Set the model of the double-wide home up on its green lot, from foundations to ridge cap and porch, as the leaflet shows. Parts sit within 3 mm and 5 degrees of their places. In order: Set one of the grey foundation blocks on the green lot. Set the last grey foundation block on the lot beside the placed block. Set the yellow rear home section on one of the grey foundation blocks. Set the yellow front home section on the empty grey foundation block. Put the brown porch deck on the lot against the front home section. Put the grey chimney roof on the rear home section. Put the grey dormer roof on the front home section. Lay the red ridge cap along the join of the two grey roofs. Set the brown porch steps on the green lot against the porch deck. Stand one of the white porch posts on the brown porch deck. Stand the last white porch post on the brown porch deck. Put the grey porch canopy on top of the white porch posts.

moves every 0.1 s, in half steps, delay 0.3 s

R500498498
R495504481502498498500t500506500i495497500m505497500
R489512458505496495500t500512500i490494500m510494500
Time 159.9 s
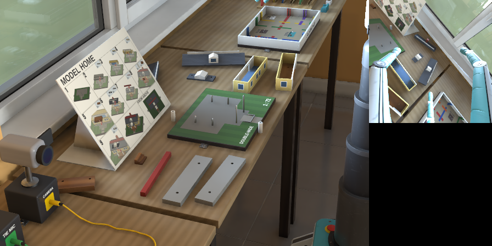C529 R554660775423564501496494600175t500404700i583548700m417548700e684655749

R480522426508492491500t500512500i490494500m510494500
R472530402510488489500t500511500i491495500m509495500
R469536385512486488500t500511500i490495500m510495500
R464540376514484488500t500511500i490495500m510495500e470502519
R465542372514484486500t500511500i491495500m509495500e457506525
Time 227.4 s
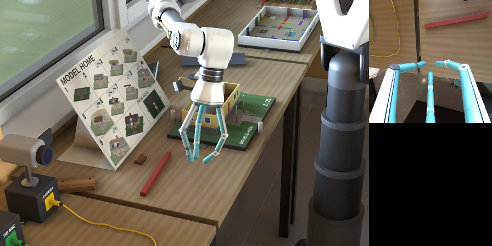C529 R498709581481596477578528556028t500480699i517510700m482510699e481633680

R403454520484566497500t500483500i515509500m485509500
R391450522482574497500i511506500
R384446525478580498500
R382446527476582498500m498501500
R380444526474582498500
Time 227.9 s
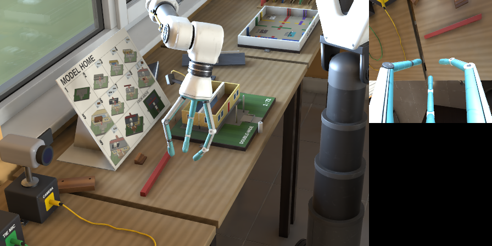C529 R485703584476594477591530529066t500460699i533520700m466520700e481629687

R378444524475580494500
R376442524478580488500
R377442522483580481500
R375442522489580472500e485482483
R375444522493580466500
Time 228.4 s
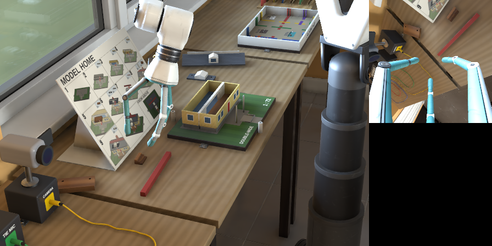C529 R460692589467592478592527471073t500457699i537522700m463521699e481622693

R375444520496580463500
R379444518500580464500
R379444518504580466500
R379448520510580467500
R379458520511578471500
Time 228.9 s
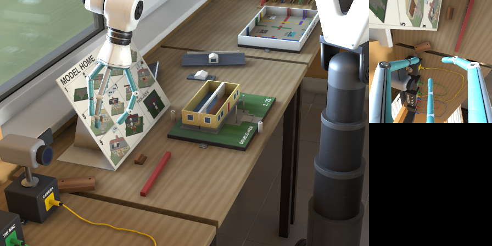C529 R434682594477597489565506424073t500457699i537522700m463521699e477621685

R389494522512566476500
R403538524511550484500
R424582528508530491500
R444610531
R468624535
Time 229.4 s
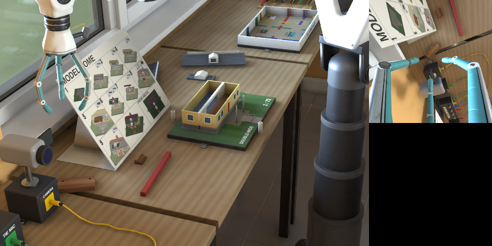C529 R411675598497600501518502402073t500457699i537522700m463521699e470617663

R488630536
R516628527
R538624515
R553614501
R558602495
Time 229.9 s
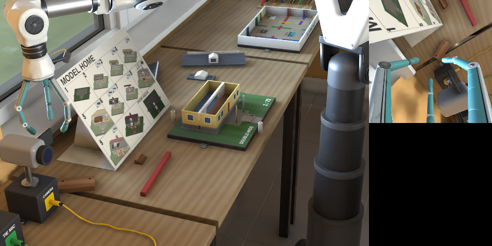C529 R401698605501600504509504400073t500457699i537522700m463522699e472623659

R554586493
R548570494
R537552494
R527536496
R517520497
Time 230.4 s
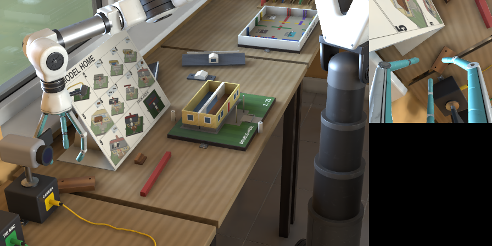C529 R411720605500600504509504400073t500457699i537522700m463522699e477633663

hold
hold
R504498501
hold
hold
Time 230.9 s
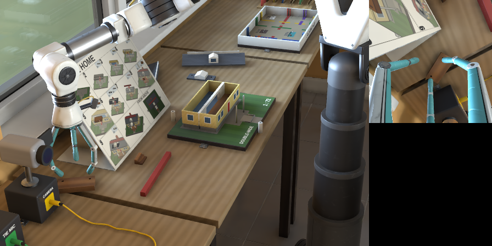C529 R414727604500600504509504400073t500457699i537522700m463522699e478635663

Rt500498500i516509500m484509500
hold
Ri516509500m484509500
Ri513507499m488507499
Rm490506500
hold
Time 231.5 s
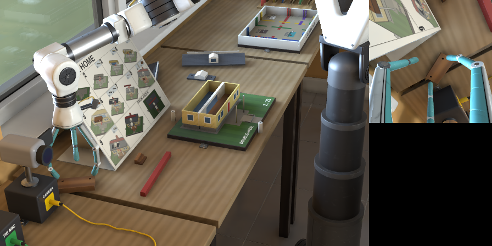C529 R415727604500600504509504400098t500455699i553530700m448530700e478635663

hold
Ri501501500
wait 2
R504498499
R502502498
R502508498502500502500
R502510498
R502512498
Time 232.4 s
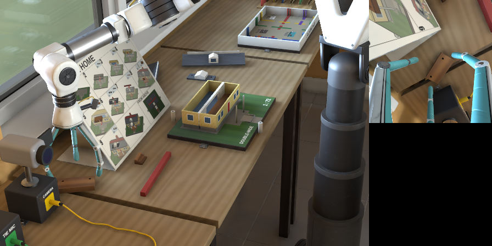C529 R415727604500600504509504400113t500455699i562536699m438536700e478636663

R502512498
R502512500
R502510500
R504510501
R504510499
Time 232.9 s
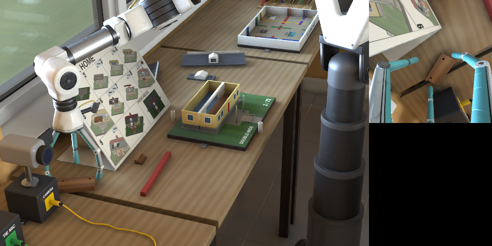C529 R414730604499600505509505401113t500455699i562536699m438536700e478636662

R504510499
R502510500
R502506500
hold
hold
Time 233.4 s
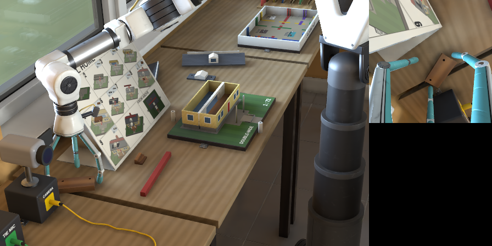C529 R414733604499600505509505401113t500455699i562536699m438536700e479637661

hold
Ri491495500m508495500
Ri487492501m513492501
Ri487492501m513492501
Ri487493500m513493500
Ri486495500m514494500
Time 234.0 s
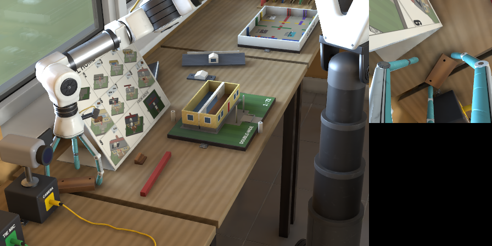C529 R414734604499600505509505401102t500455699i555532699m444532700e479638660

Rm514496500
Ri487498500m513498500
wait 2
R489472502
R474444508
R451416516
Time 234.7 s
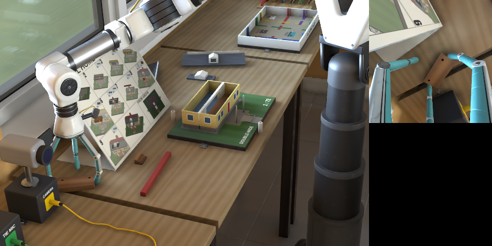C529 R414734604499600505509505401098t500455699i554528700m446528700e479638660

R435400524
R431386527500496500500
R437376528500490500500
R453364527500484500500
R469356525500478500500
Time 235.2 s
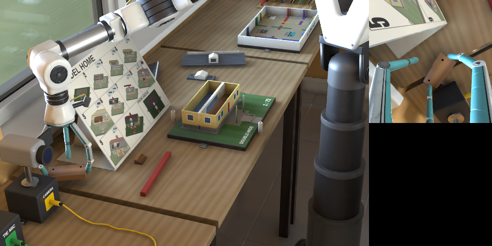C529 R406721607499600505509505401098t500455699i554528700m446528700e475630659

R488350520500468498500
R504352513502458498500
R522358504502440498500
R537368494503426496500e494464523
R555386489501414496500
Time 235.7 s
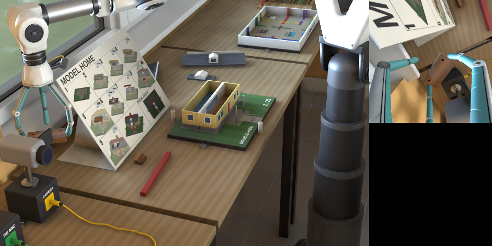C529 R397694612499600504523504403098t500455699i554528700m446528700e471618663

R567406489501410494500
R584434496501408494500
R603462505501410494500
R618500520501420494500
R627530531499430494500
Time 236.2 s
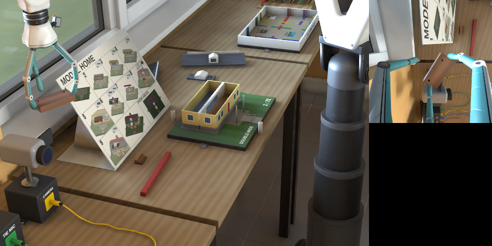C529 R405671611498600505570504429098t500455699i554528700m446528700e470612671

R631550538499438494500
R631558540497442493500
R633560541497444493500
R631562540497444493500
R631562540499444494500
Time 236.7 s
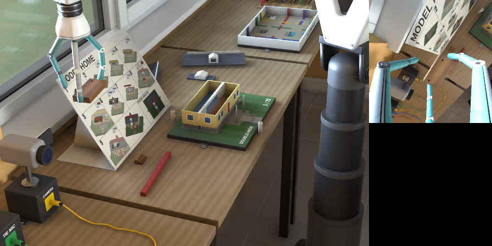C529 R429673615499600504597502474098t500455699i554528700m446528700e477613690

R631560540499444494500
R625556539499448496500
R618552536497452495500
R600546531497458495500
R585538526499464496500
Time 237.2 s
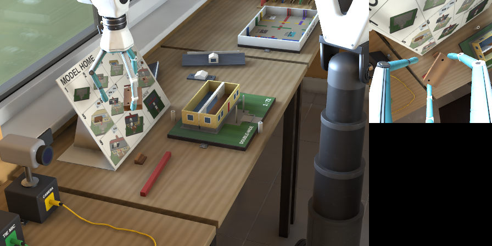C529 R454686624500600503599499514098t500455699i554528700m446528700e485608706

R563528521499472496500
R548520514500480498500
R529510507
R518504503
R506500501500498498500
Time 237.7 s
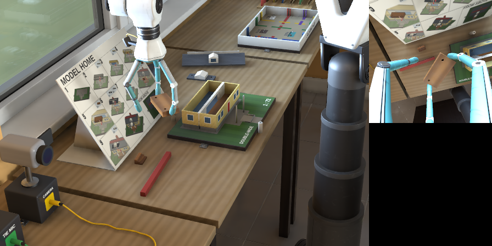C529 R472695630502600502592498539098t500455699i554528700m446528700e489603713

R504498501
hold
hold
B497502496
B489508484
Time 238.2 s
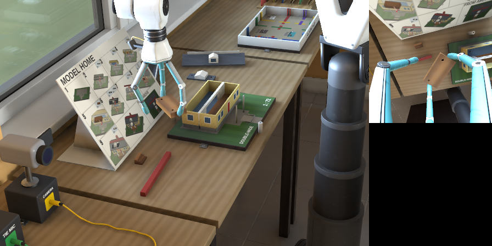C529 R475696630502600502590497543098t500455699i554528700m446528700e489603713

B477517466
R510492500498500502500 B466526450
B459533438
B455537432
B454536431
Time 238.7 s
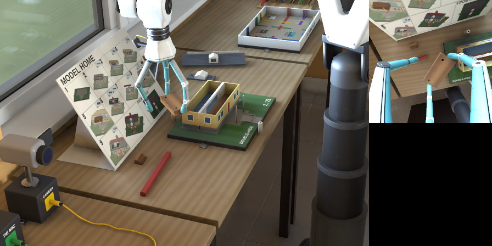C529 R482697640503600502593496537098t500455699i554528700m446528700e507603724

B458532437
B466525448
B476517464
B488508482
hold
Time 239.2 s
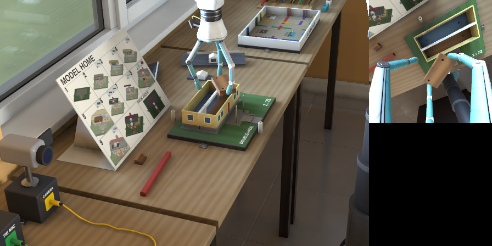C529 R520695665502600501599498515098t500455699i554528700m446528700e561602742

hold
hold
hold
R507494495502500500500
hold
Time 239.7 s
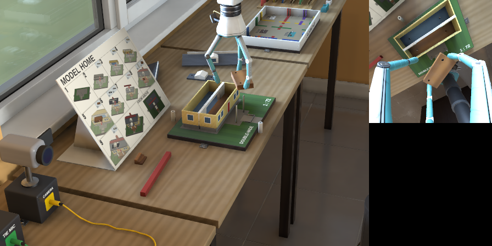C529 R526696671503600500599497510098t500455699i554528700m446528700e569602745

hold
hold
hold
hold
R506500501500482500500
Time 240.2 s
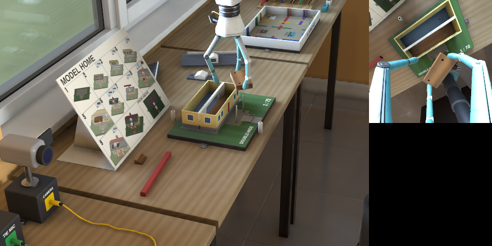C529 R527696670503600501599497510098t500455699i554528700m446528700e568602744

R508502501498462500500
R512506504498438500500
R513508506496424499500
R515510507496414499500
R517512507496410499500
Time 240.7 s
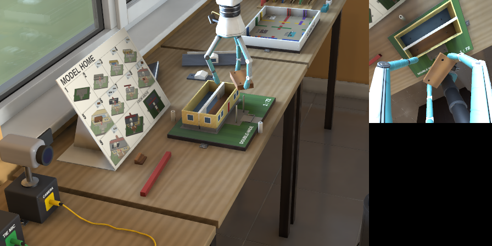C529 R527697671503600501598497521098t500455699i554528700m446528700e569602744

R517512507496408499500
R517512507496408499500
R517510507496408499500
R517512507496406499500
R517512507496406499500
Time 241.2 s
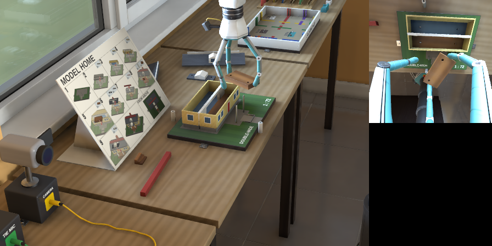C529 R530699672503600500568498573098t500455699i554528700m446528700e570600745

R517512507496406499500
R515512507496406501500
R515510507496406501500
R517512507496406501500
R517512507496408499500
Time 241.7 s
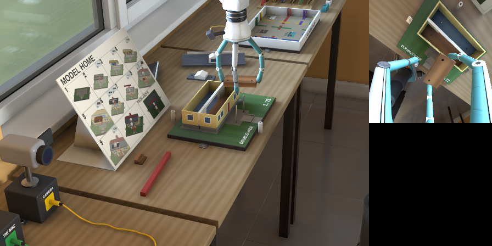C529 R533702674504600500510500600098t500455699i554528700m446528700e571598746

R517514507496408499500
R517514507496408499500
R515514507496410501500
R515514505496416501500
R513514504496428501500
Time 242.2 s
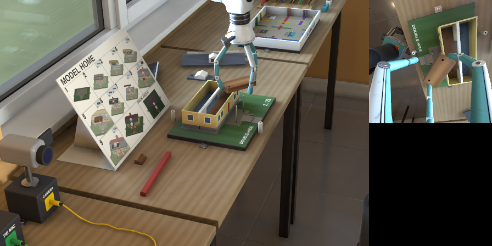C529 R535705676504600499448503585098t500455699i554528700m446528700e573596747

R512516504496440501500
R510518504498458500500
R506520501498474500500
R506516499500486500500
hold
